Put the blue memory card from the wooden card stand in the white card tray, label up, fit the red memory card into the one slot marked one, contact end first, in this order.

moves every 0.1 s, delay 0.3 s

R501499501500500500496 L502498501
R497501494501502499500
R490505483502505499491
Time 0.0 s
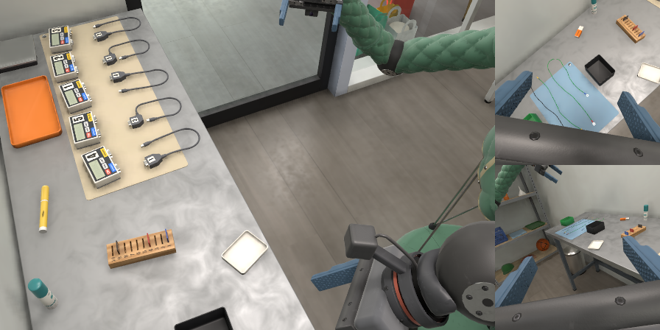C552 R533657476479507403402501521110e623747558 L513633300432573507542530585110e646639227

R484509473503508498500
R478512465504511496494
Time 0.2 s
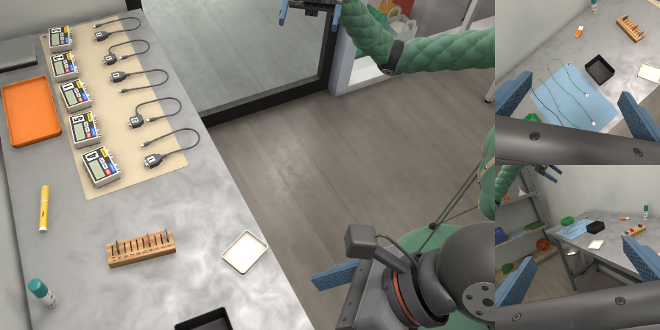C552 R532658475478508403403502522109e622747559 L513633300432573507542530585110e646639227

R476512461504512496500e483495490
R474514459505513496494e479495486
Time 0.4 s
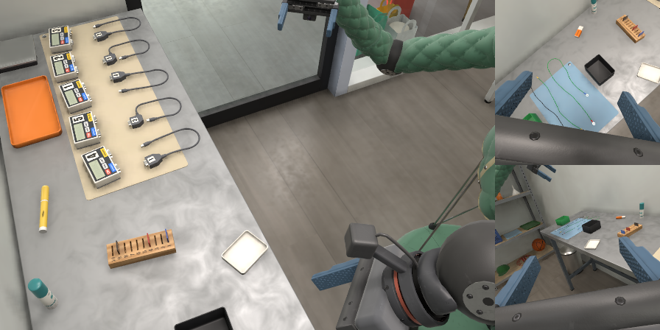C552 R528660469473510404404503528101e621746558 L513633300432573507542530586110e646639227

R473515458505514496500
R473514458505514496494
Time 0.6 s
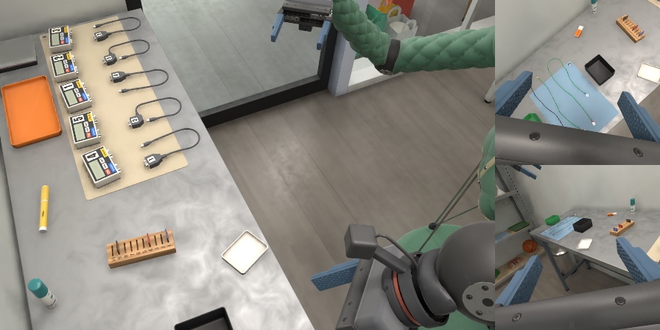C552 R523663461465514407407505536095e617745556 L513633300432573507542530586110e646639227

R474515458505514496500
R473514457505514496494
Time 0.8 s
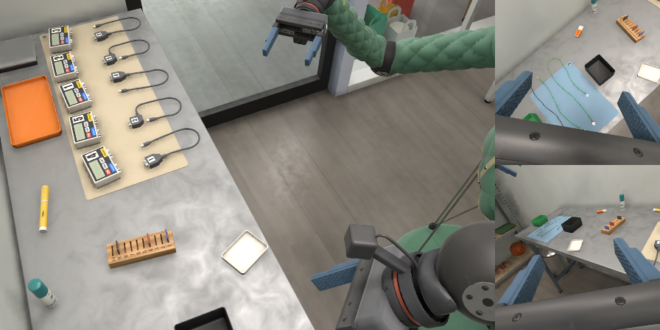C552 R516666452457519412411506545089e613744553 L513633300432573507542530586110e646639227

R473515458505514496500e470498466
R474514459505513496494e470499461 L501498501
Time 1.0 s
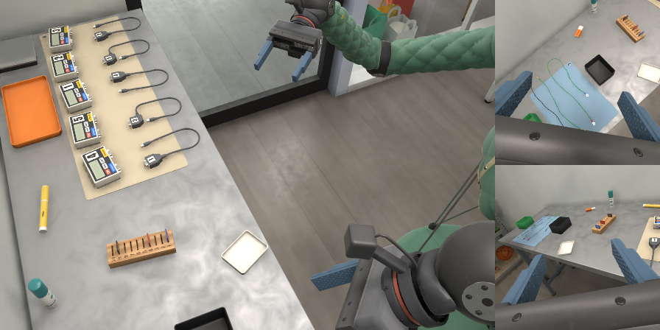C552 R510670442449523417416507554083e607742549 L513633300432573507542530586110e646639227

R473515458505514495500
R473514458505514495495
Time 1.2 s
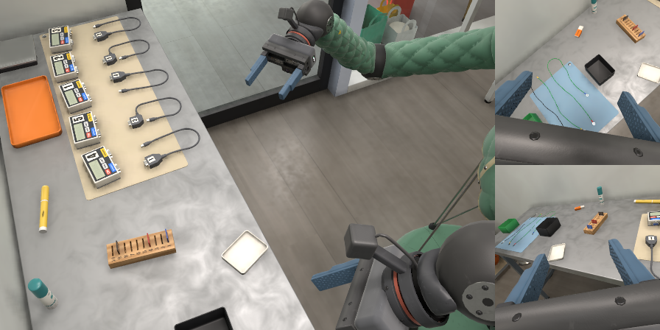C552 R504673434442528424422507562077e601742543 L513633300432573507542530586110e646639227

R474514458505514496500
R475514459505514496494
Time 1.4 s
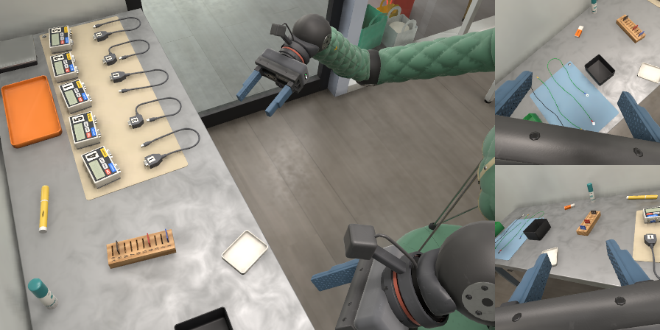C552 R498677424436533430429508570071e595741535 L513633300432573507542530586110e645639227

R474515458505514496500 L502498501
R474514459505514496494
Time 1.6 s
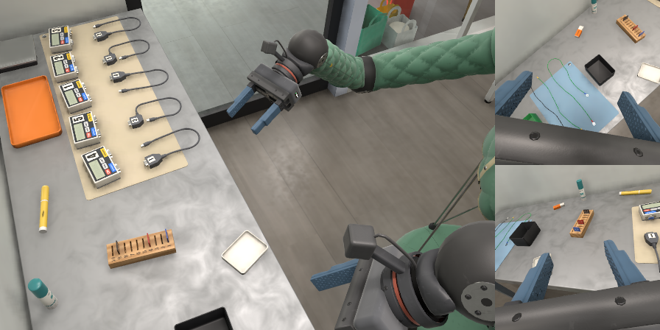C552 R492680416431537438436507576066e589740526 L513633300432573507542530586110e645639227

R474515458506514495500
R475515458506514495495e476484450
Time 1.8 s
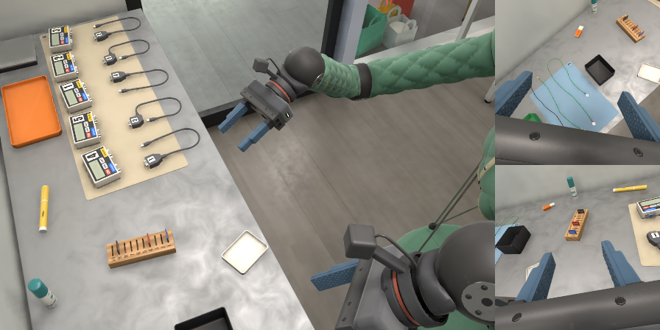C552 R486684407426542447444507583060e584739516 L513633300432573507542530586110e645639227

R476514460505513496500e473468467
R477515463504512496497e470452483
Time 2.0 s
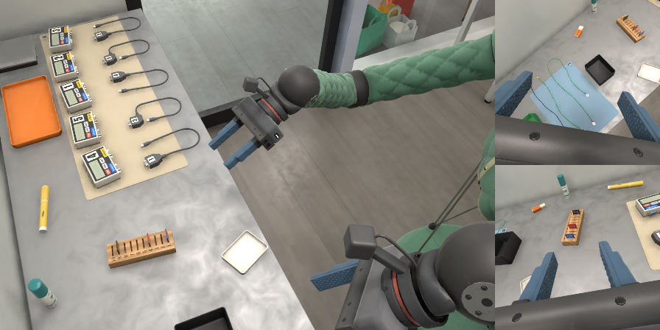C552 R480687398423546456453505588054e578737506 L513633300432573507542530586110e645639227

R478517469504511497500e471447489
R479521475503509498500e477453490
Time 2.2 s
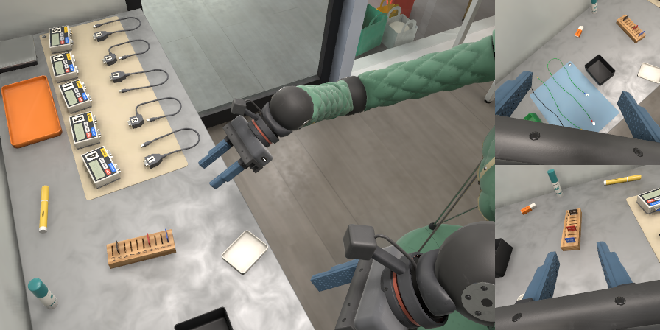C552 R475691389421550465461503592049e573731499 L513633299432573507542530586110e645639227

R482522483502505498500e484464493
R485522492501502499500e490475498
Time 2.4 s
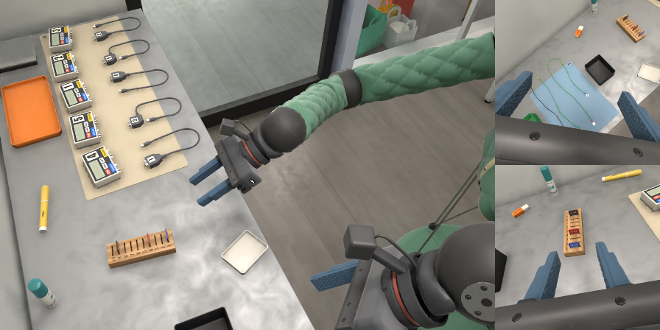C552 R469695382420553473469501595046e567720497 L513633300432573507542530586110e645639227

R488521497e493480502
R491517499e495487500
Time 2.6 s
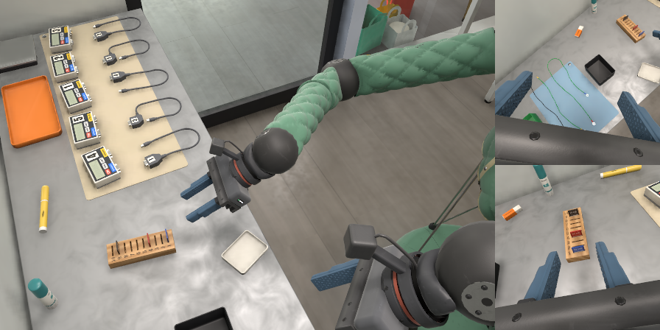C552 R465700377419554478473500596046e563712496 L513633300432573507542530586110e645639227

R495511499e498496496
hold
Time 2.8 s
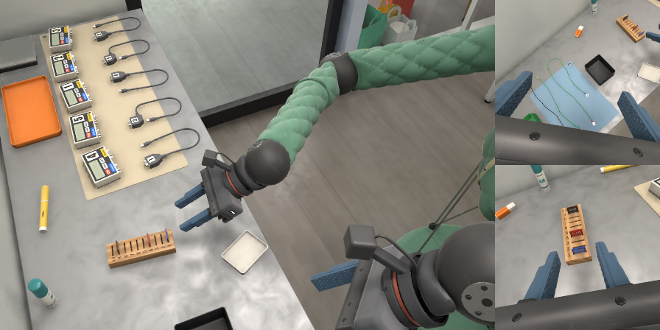C552 R462705376419555478474499597046e562708497 L513633300432573507542530586110e645639227

hold
hold
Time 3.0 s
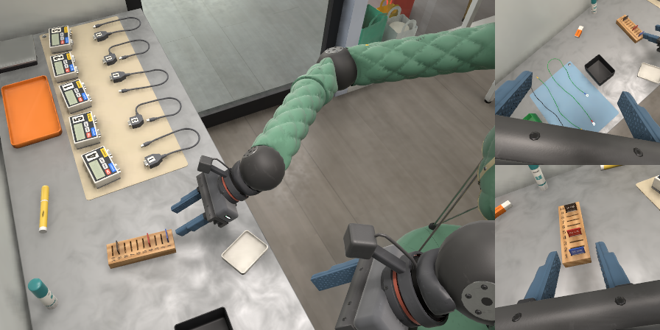C552 R460708376419555478474500597046e562706497 L513633300432573507542530585110e645639227

hold
hold
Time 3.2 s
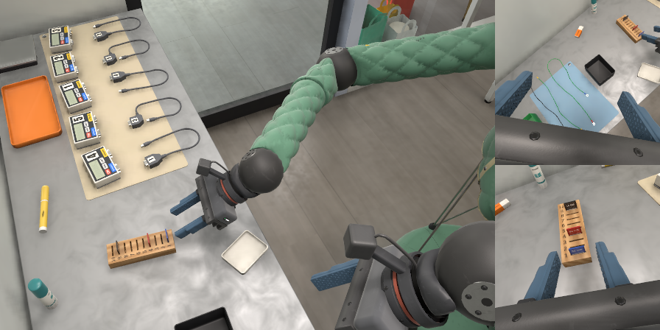C552 R460709376419555478474500596046e562706497 L513633300432573507542530586110e646639227

hold
R502497501
R502496502
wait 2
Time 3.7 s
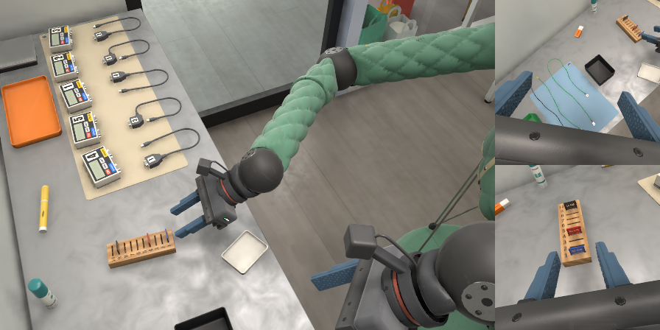C552 R460709376419555478474500596046e562706497 L513633300432573507542530585110e645639227

hold
R495504496500500500495e496491494
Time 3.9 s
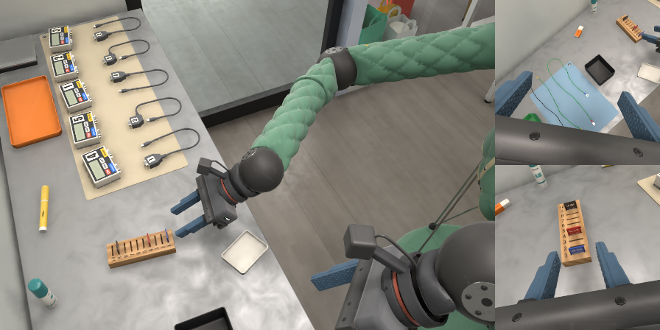C552 R461708376419555478474500596046e562706498 L513633300432573507542530585110e645639227

R490509494500500500492e493483492
R489511494e495489490
R492512496e499501490
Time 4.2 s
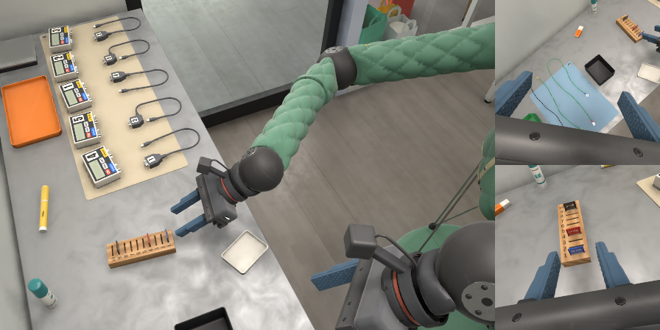C552 R460708376419555478474500596046e561705497 L513633300432573507542530585110e645639227

R497511498499500499500e500505491
R500507500
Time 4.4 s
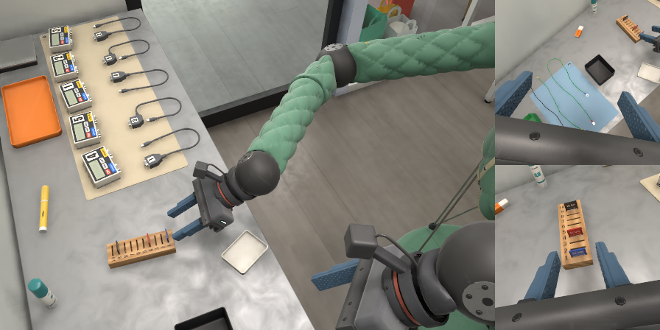C552 R457711375419555478474499596038e560702496 L513633300432573507542530586110e645639227

R501503500
hold
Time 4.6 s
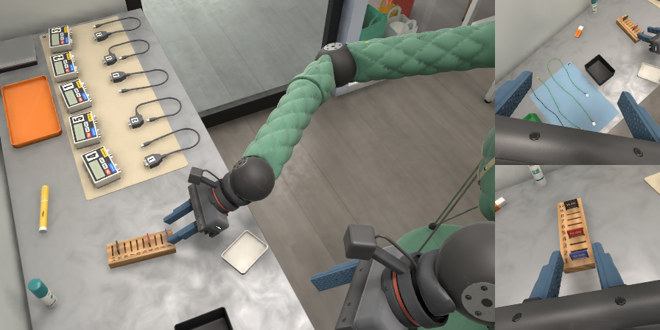C552 R456714374419555478474500596038e560703496 L513633300432573507542530586110e645639227

hold
hold
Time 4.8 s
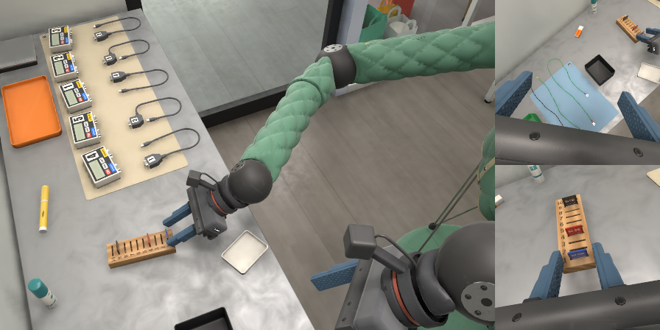C552 R456716374420555478474501596038e560703495 L513633300432573507542530585110e645639227

R502498501500500501462
hold
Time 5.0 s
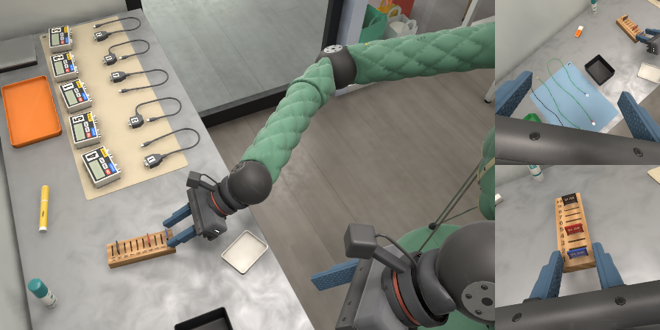C552 R455716373420555478474501596038e560703495 L513633300432573507542530586110e645639227

R501499501500500500500
hold
hold
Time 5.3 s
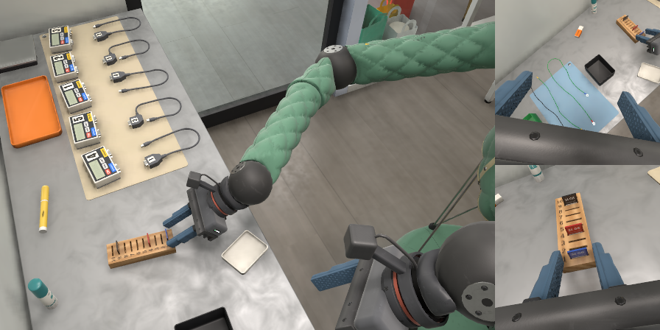C552 R456716374419555478474500596038e560704496 L513633300432573507542530586110e645639227

hold
R501496500
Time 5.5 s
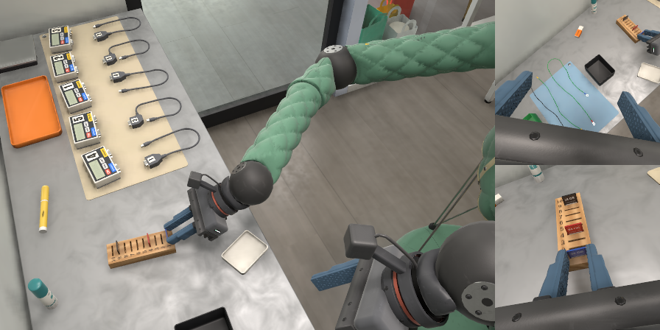C552 R456716374420555478474500596023e560703495 L513633300432573507542530585110e645639227

R501492500
R501488500
R502485501
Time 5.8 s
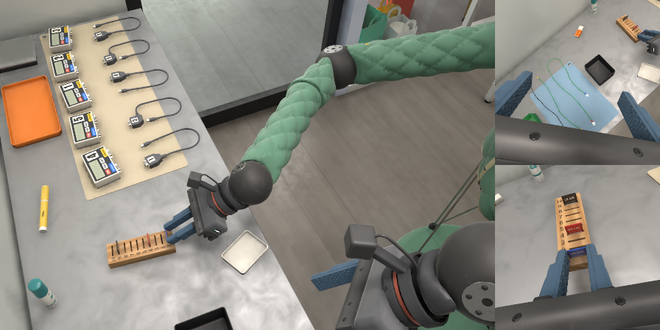C552 R456716374420555478474500596023e560703495 L513633300432573507542530585110e645639227

R502480501500501498500
R502475501499503494500
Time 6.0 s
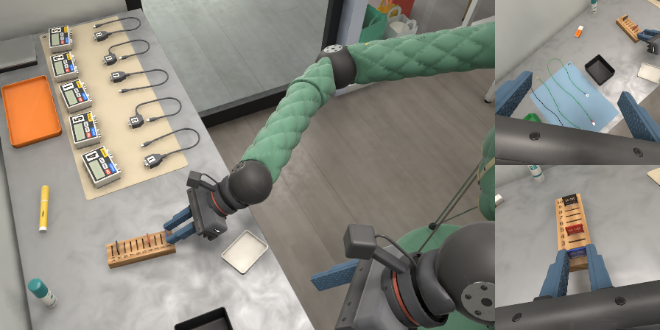C552 R455715374420555478474500596023e560702495 L513633300432573507542530585110e645639227

R504473501498506490500
R507475500497507488500
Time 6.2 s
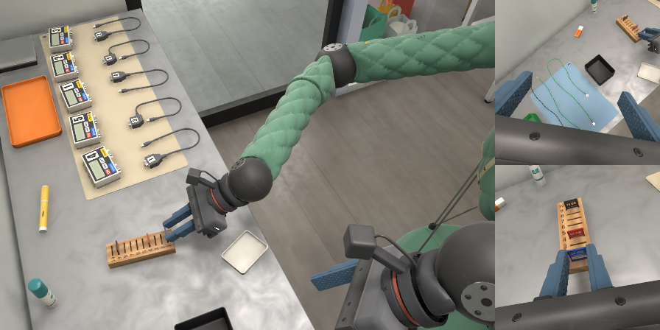C552 R456712374420556478474500597023e559700495 L513633300432573507542530585110e645639227

R511483500497508486500
R516492500497509484500
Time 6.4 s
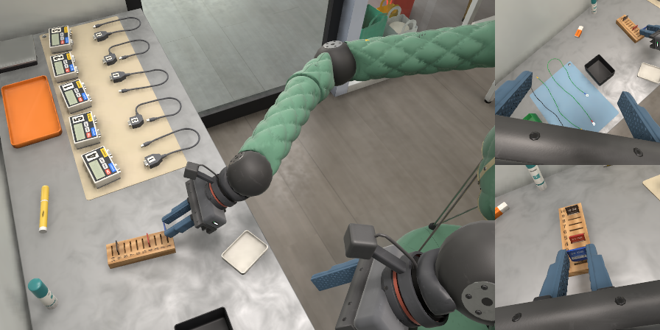C552 R456706374422560480477503597023e558697493 L513633300432573507542530585110e645639227

R519499499497509484500
R519502499497509485500
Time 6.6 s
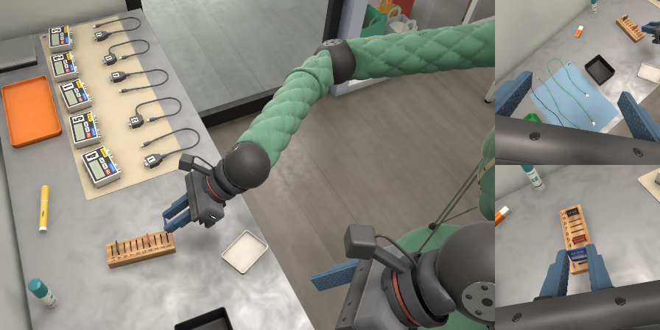C552 R457702374427566482483507598023e557694490 L513633300432573507542530586110e645639227

R520501499496509484500
R520501499496509484500
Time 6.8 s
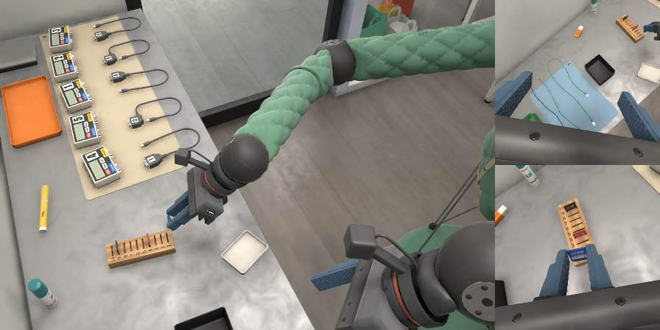C552 R461701373435574485490511599023e557694487 L513633300432573507542530586110e645639227

R520501499497509484500
R520501498497509484500e499498483
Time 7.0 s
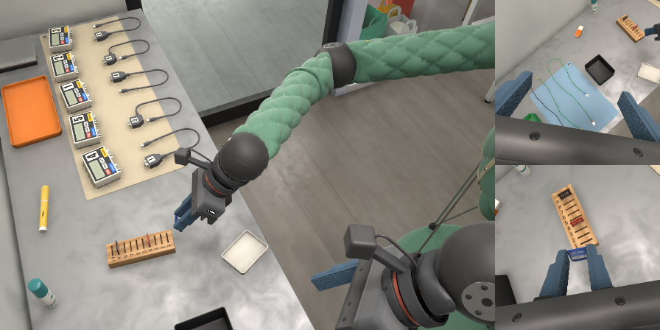C552 R465702373442581487498515599023e557695484 L513633300432573507542530585110e645639227

R520501498497509484500e497490487
R520500499497509484500e497486492
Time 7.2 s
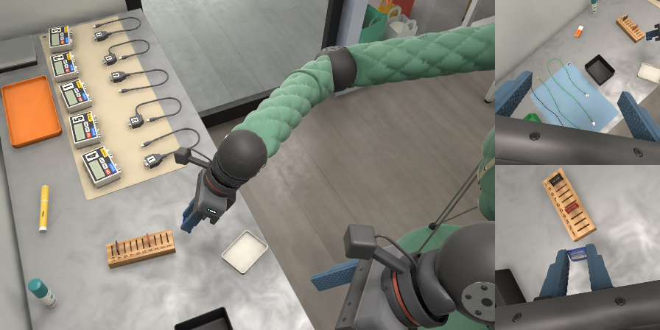C552 R469702373451587488507518598023e557695482 L513633300432573507542530586110e645639227

R520499498496509484500e497485494
R520500498496509484500e497486494
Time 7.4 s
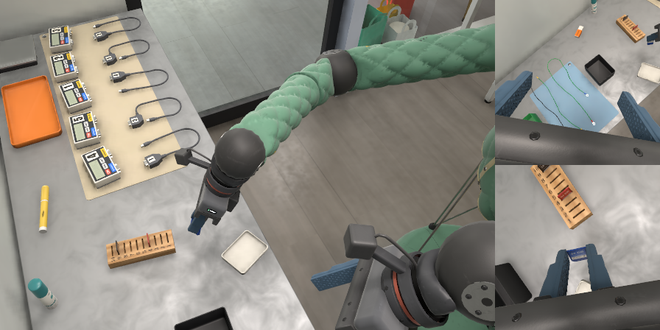C552 R473703372461592489516519597023e556694480 L513633300432573507542530586110e645639227

R520500498496508484500e497487494
R520499497496508484500e498488495
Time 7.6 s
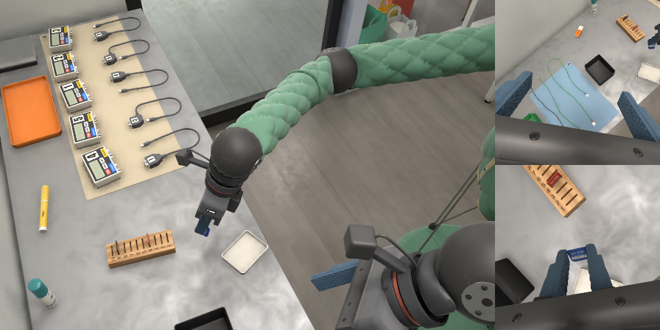C552 R477703372471595489524519595023e555690480 L513633300432573507542530586110e645639227

R520499498497509484500e498488495
R521499498497509484500e498490495
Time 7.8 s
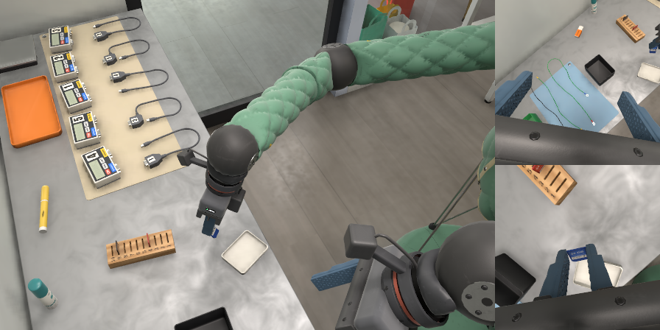C552 R481704371482597487533518593023e555688480 L513633300432573507542530585110e645639227

R520499498496509484500e499492498
R519500498496509484500e499493498
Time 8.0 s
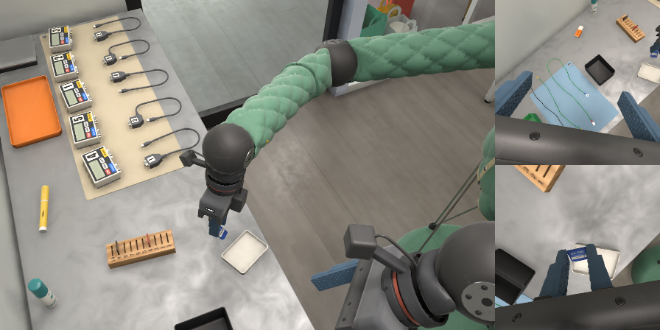C552 R485704370492599485540517590023e555685481 L513633300432573507542530585110e645639227

R516504498496508485500e499496497
R512509498497507486500e500497497
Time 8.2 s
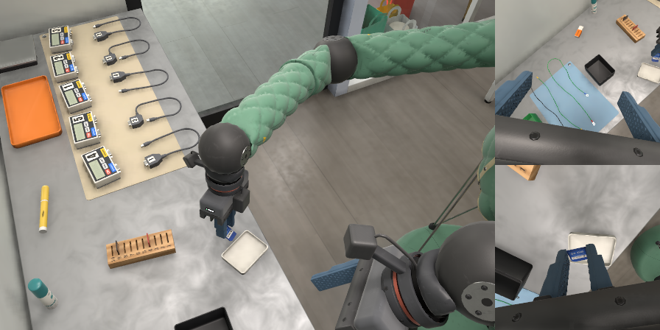C552 R489704369503599483548513587023e554683481 L513633300432573507542530586110e645639227

R508513499497507487500e500497498
R505515499497506489500e500503495
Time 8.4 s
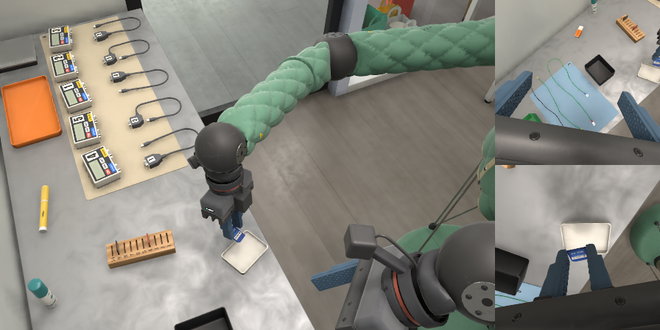C552 R493705369513597480555510583023e554682482 L513633300432573507542530585110e645639227

R504516500498505491500
R503514499498504493500
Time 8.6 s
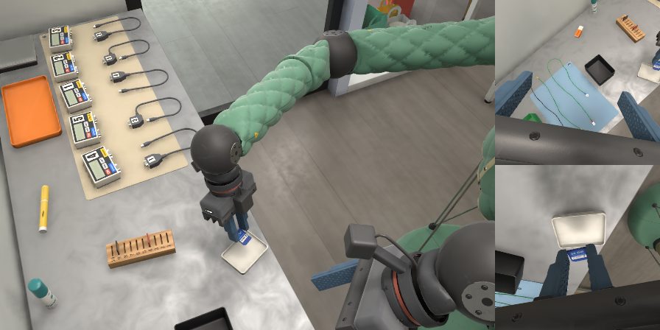C552 R495708368521595477560506580023e554681483 L513633300432573507542530585110e645639227

R503508499499503495500
R502503500
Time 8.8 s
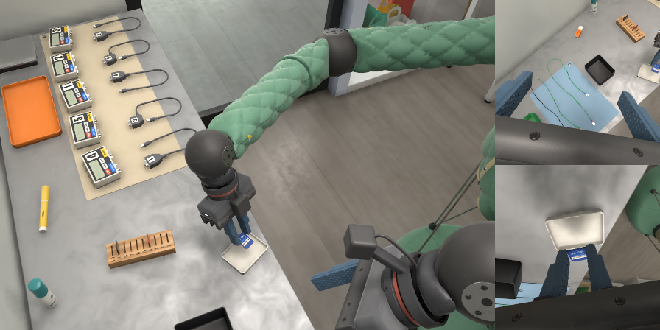C552 R495711368528592474564503577023e554683483 L513633300432573507542530585110e645639227

hold
hold
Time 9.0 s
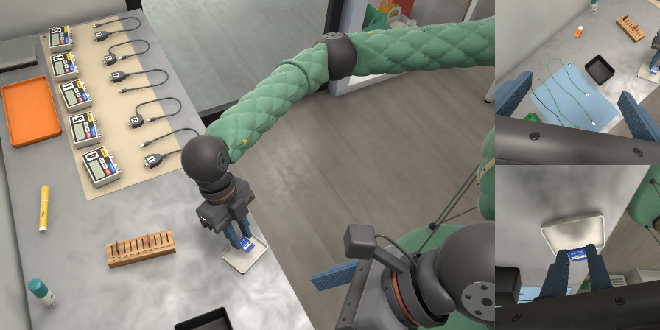C552 R496715368532591472566500575023e555686483 L513633300432573507542530585110e645639227

hold
R500506501499500499500
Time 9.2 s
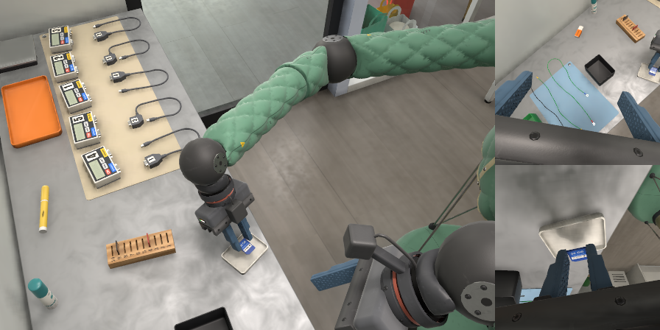C552 R496715368532590472567499574023e555686482 L513633300432573507542530585110e645639227

R500513501498500498500
R500514501
R501509501
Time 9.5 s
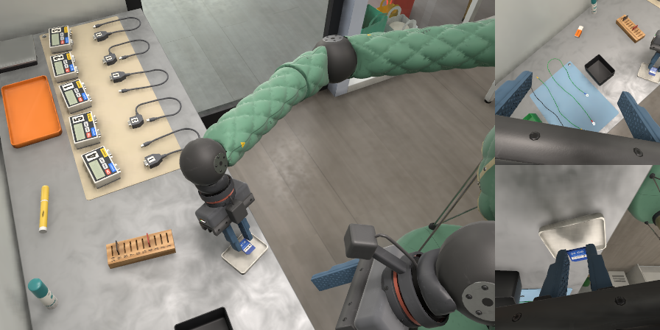C552 R496715368532590472567500575023e555686482 L513633300432573507542530585110e645639227

R501505501
R502502501500500501510
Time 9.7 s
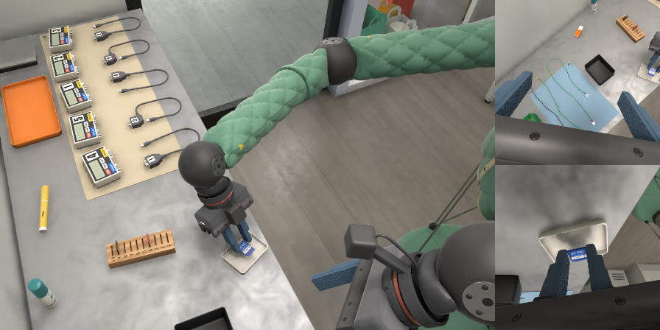C552 R495719368534589470567499574023e555689482 L513633300432573507542530586110e645639227

R502500500500500500508
R501499500
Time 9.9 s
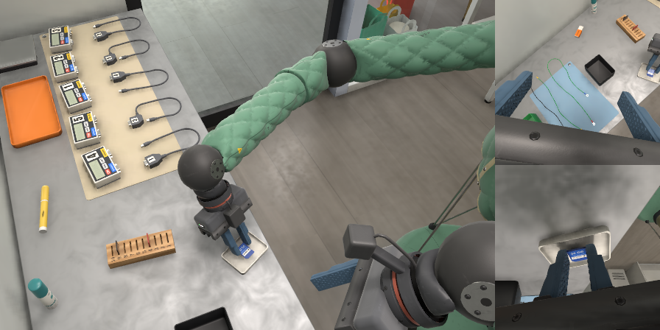C552 R495721368534589470567499574023e555690483 L513633300432573507542530585110e645639227

hold
hold
